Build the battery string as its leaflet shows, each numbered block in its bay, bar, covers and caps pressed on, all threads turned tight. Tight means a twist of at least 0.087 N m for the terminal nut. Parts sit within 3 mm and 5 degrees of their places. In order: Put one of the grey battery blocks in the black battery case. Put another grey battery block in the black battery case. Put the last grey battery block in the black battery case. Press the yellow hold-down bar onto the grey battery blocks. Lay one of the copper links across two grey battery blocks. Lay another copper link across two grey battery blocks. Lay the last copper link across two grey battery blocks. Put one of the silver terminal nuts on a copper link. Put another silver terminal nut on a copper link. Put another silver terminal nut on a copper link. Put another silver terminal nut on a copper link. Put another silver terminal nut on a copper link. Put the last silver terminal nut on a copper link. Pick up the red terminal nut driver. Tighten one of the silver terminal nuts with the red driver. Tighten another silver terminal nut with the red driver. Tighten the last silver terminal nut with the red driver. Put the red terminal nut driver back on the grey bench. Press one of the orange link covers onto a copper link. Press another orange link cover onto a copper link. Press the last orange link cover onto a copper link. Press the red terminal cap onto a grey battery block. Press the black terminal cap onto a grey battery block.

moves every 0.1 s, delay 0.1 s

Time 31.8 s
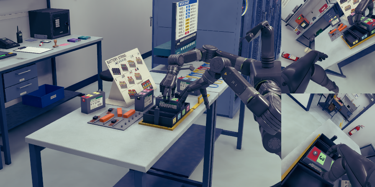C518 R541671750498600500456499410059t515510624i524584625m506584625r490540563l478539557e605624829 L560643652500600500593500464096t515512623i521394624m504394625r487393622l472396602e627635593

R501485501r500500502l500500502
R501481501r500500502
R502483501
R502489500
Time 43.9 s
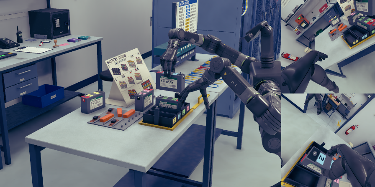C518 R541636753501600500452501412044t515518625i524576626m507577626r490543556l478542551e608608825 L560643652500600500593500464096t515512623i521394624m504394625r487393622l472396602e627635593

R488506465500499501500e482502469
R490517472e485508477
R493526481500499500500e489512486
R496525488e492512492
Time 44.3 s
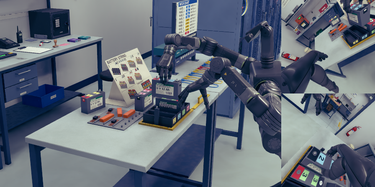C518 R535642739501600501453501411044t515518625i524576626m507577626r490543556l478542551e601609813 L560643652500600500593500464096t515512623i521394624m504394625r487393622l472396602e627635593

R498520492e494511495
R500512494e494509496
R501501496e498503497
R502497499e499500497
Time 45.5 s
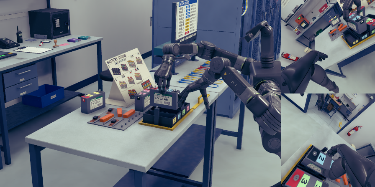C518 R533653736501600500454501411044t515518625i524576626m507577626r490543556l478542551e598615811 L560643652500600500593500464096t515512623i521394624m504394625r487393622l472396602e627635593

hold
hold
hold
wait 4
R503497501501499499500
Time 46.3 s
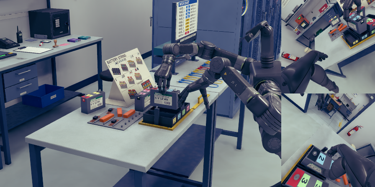C518 R533653736501600500454501411044t515518625i524576626m507577626r490543556l478542551e598615812 L560643652500600500593500464096t515512623i521394624m504394625r487393622l472396602e627635593

R503502500502499499500
R503506500502500499500
R502506500501500499500
R502506501e499501498
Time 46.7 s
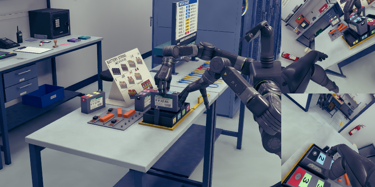C518 R534657736502600503455504411044t515518625i524576626m507577626r490543556l478542551e597616811 L560643652500600500593500464096t515512623i521394624m504394625r487393622l472396602e627635593

R502505501
R503501501
hold
hold
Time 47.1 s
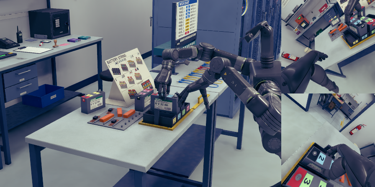C518 R534661735503600503455503411044t516518625i524577626m507577626r490543556l478542551e597617811 L560643652500600500593500464096t515512623i521394624m504394625r487393622l472396602e627635593

hold
R502501501
R502508501
R502513502
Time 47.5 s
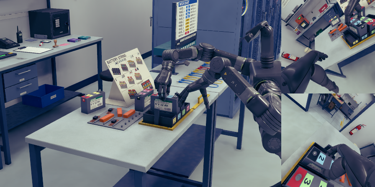C518 R534662735503600502455503411044t516518625i524577626m507577626r490543556l478542551e597618812 L560643652500600500593500464096t515512623i521394624m504394625r487393622l472396602e627635593

R502512502
R502508502
R503503501
R503498501
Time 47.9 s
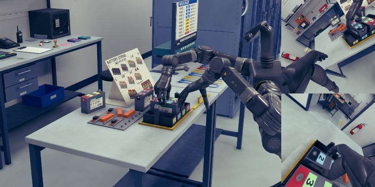C518 R534669736503600502455503411044t516518625i524577626m507577626r490543556l478542551e596622812 L560643652500600500593500464096t515512623i521394624m504394625r487393622l472396602e627635593

hold
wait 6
R502498502t502532491i498483497m499483495
Rt501513498i499493499m500493499
Rt500499500i500501500m500501500
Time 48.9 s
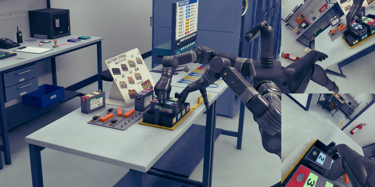C518 R534670735503600502455503411044t516518625i524576626m507577626r490543556l478542551e596623813 L560643652500600500593500464096t515512623i521394624m504394625r487393622l472396602e627635593

Ri500501500m500501500
Rt500499500i500501500m500501500
R502500501t500498500i500502500m500501500
Rt500495499i500504499m500504499r500500501l500500501
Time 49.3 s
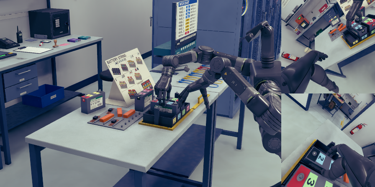C518 R534669736502600502455503411049t516516625i524579626m507580626r490543556l478542551e596622813 L561643652500600500593500464096t515512623i521394624m504394625r487393622l472396602e627635593

Rt500494500i500506500m500506499r500500503l501498503
Rt500497500i500503500m500504500r500499503l500499503
Rt499497500i500499500m500499500r500498507l500498505
Ri500496500m500496500
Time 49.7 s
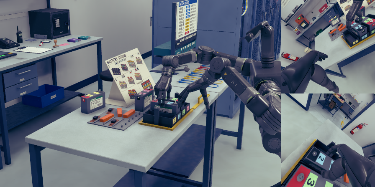C518 R534670735503600503455504411056t515514625i524585626m507585625r490542559l478540554e596622812 L560643652500600500593500464096t515512623i521394624m504394625r487393622l472396602e627635593

Rr500500504l500500503
Rr500500502l501500502
R501494501r500500502
R501489501
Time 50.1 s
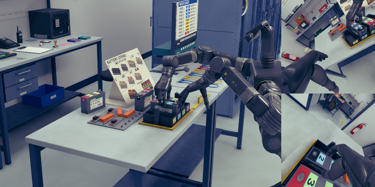C518 R534670735503600503455504411052t515514624i524581626m507581625r490541564l478540558e596622812 L560643652500600500593500464096t515512623i521394624m504394625r487393622l472396602e627635593

R501484501t500496500l500500501e501490497
R502484501t500499500
R502481500t500501500
R501478500
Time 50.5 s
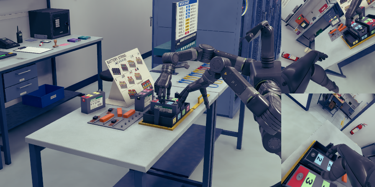C518 R534665736503600503455504411055t515511624i524581626m507581625r490541566l479539559e597619812 L560643652500600500593500464096t515512623i521394624m504394625r487393622l472396602e627635593

R501475501
R501475501
R501482501
hold
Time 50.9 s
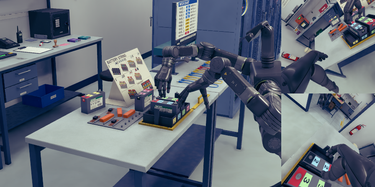C518 R534656736503600503455504411054t515512624i524581626m507581625r490541566l479539559e597616810 L560643652500600500593500464096t515512623i521394624m504394625r487393622l472396602e627635593

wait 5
R501499501
hold
hold
hold
hold
B500503499
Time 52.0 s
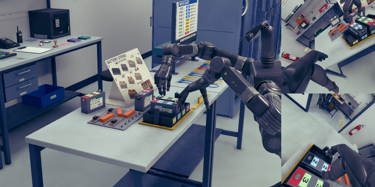C518 R534654736503600503455504411054t515512624i524581626m507581625r490541566l479539559e597615810 L560643652500600500593500464096t515512623i521394624m504394625r487393622l472396602e627635593

B500507498
B500511496
B500514495
B500518494
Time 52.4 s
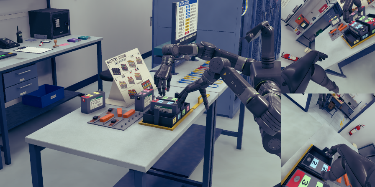C518 R533654734503600503454504411054t515512624i524581626m507581625r490541566l479539559e597615808 L559643650500600500593500463096t515512623i521394624m504394625r487393622l472396602e626635590

B500522493
B501525491
B501529490
B501532489
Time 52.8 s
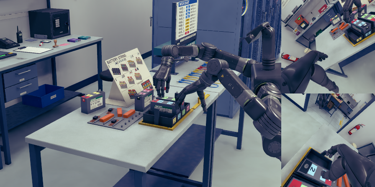C518 R532654727503600503452504412054t515512624i524581626m507581625r490541566l479539559e597615801 L556643643500600500592500461096t515512623i521394624m504394625r487393622l472396602e621635583

B500535488
B501539487
B501542486
B501545485
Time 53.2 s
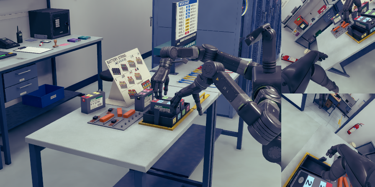C518 R528654717503600503449504414054t515512624i524581626m507581625r490541566l479539559e596615789 L549643632500600500591500458096t515512623i521394624m504394625r487393622l472396602e613635570

B501547484
B501550483
B501552482
B501556481
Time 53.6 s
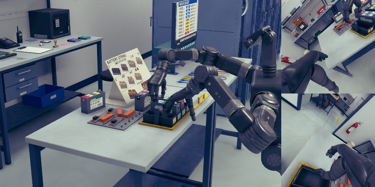C518 R523654704503600502445504417054t515512624i524581626m507581625r490541566l479539559e595615773 L540643618500600500589500453096t515512623i521394624m504394625r487393622l472396602e601635554

B502557481
B502560480
B502561479
B501562479
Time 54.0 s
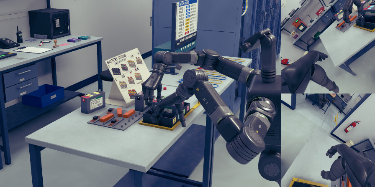C518 R516654689503600502440504420054t515512624i524581626m507581625r490541566l479539559e592615753 L528643602500600500586500448096t515512623i521394624m504394625r487393622l472396602e586635534

B501564479
B502566478
B502565478
B502567477
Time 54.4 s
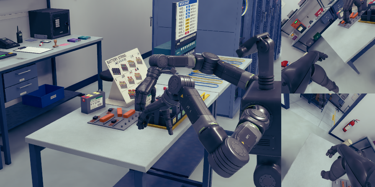C518 R508654672503600502435504424054t515512624i524581626m507581625r490541566l479539559e588615732 L514643584500600500582500443096t515512623i521394624m504394625r487393622l472396602e568635514

B502568477
B502568477
B502568477
B502567477
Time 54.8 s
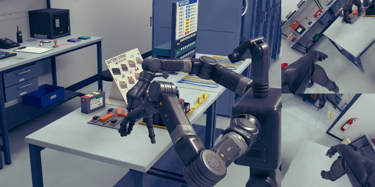C518 R498654655504600502430504429054t515512624i524581626m507581625r490541566l479539559e581615709 L498643567500600500578500437096t515512623i521394624m504394625r487393622l472396602e546635493

B502568477
B502567477
B502566478
B502566478
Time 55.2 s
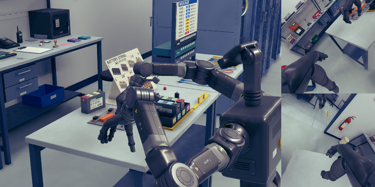C518 R487654639504600502425504434054t515512624i524581626m507581625r490541566l479539559e574615687 L481643551500600500574500432096t515512623i521394624m504394625r487393622l472396602e524635474

B502565478
B501563478
B501562479
B501560480
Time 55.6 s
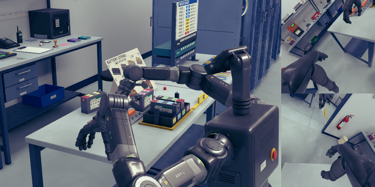C518 R475654624504600501421504439054t515512624i524581626m507581625r490541566l479539559e565615667 L463643537500600500569500428096t515512623i521394624m504394625r487393622l472396602e501635457

B502558480
B502556481
B502555482
B501553482
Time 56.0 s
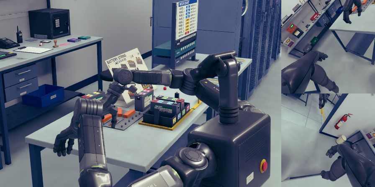C518 R464654612504600501418504443054t515512624i524581626m507581625r490541566l479539559e556615649 L447643526500600500565500424096t515512623i521394624m504394625r487393622l472396602e480635443

B501549483
B501546484
B501544485
B501541486
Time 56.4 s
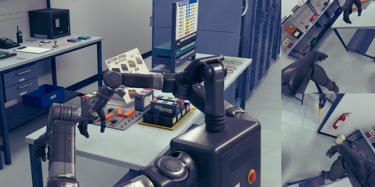C518 R454654602504600501415504447054t515512624i524581626m507581625r490541566l479539559e547615634 L433643516500600500561500421096t515512623i521394624m504394625r487393622l472396602e461635432

B501538488
B500534489
B500531489
B500528490
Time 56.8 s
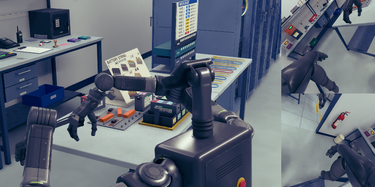C518 R446654594504600501413504450054t515512624i524581626m507581625r490541566l479539559e540615623 L422643510500600500558500419096t515512623i521394624m504394625r487393622l472396602e446635425

B501524492
B501520493
B500517494
B500513496
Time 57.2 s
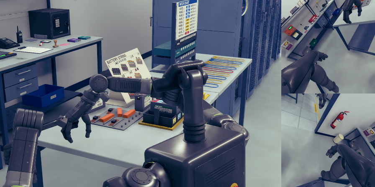C518 R441654590504600501412504453054t515512624i524581626m507581625r490541566l479539559e536615616 L415643506500600500556500417096t515512623i521394624m504394625r487393622l472396602e436635420

B500509497
B500505498
hold
B501502499
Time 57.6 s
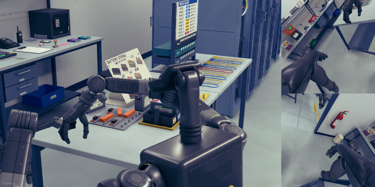C518 R439654589504600501412504453054t515512624i524581626m507581625r490541566l479539559e534615613 L412643505500600500555500417096t515512623i521394624m504394625r487393622l472396602e433635418

B504505497
B506509495
B509512493
B511515491
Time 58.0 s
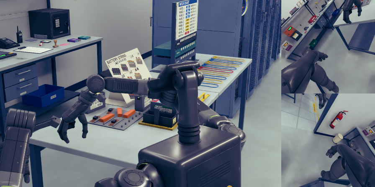C518 R437654589504600501411504454054t515512624i524581626m507581625r490541566l479539559e532615613 L410643506500600500554500416096t515512623i521394624m504394625r487393622l472396602e430635419

B514518488
B515521486
B518524484
B520526483
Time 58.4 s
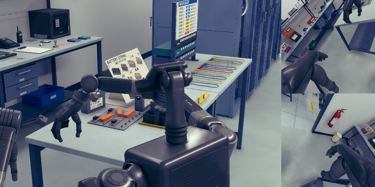C518 R430654592504600501410504458054t515512624i524581626m507581625r490541566l479539559e526615612 L400643510500600500551500414096t515512623i521394624m504394625r487393622l472396602e418635421

B522529482
B524532480
B527536477
B528538475
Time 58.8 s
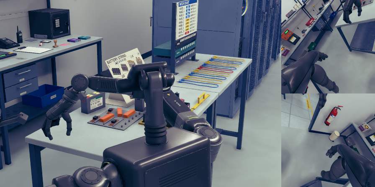C518 R420654597504600500407504463054t515512624i524581626m507581625r490541566l479539559e517615611 L385643516500600500546500411096t515512623i521394624m504394625r487393622l472396602e398635427

B530540474
B532542473
B534545471
B536547469
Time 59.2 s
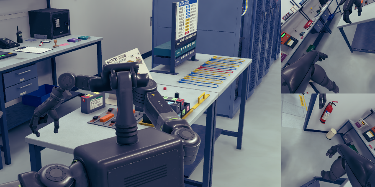C518 R406654604504600500405504470054t515512624i524581626m507581625r490541566l479539559e505615611 L365643527500600500539500408096t515512623i521394624m504394625r487393622l472396602e372635436

B537548469
B539551467
B540552466
B542554465
